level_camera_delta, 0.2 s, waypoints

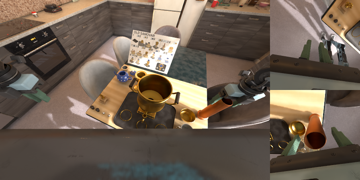R 446 410 211, 1 100 1, 99 -1 -15, 90. L -383 324 186, 0 100 0, 100 0 1, 23. Base. Head 0 54. Camera 1376, 0 81 58, 100 0 0

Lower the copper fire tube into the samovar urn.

R500500500500500500460 L500500500 B500500500
